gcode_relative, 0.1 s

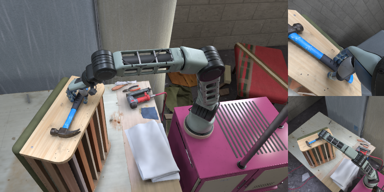R 936 54 508, 5 2 -100, 93 -36 4, 38, tips 13 14 105, 17 64 106, 3 65 105, -10 65 102, -23 67 92. Camera 826 672 1167, -17 -67 -73, -98 19 5

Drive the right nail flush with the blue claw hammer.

G91 G1 X0.0 Y0.0 Z0.0 A0.0 B0.0 C0.0 S38.3
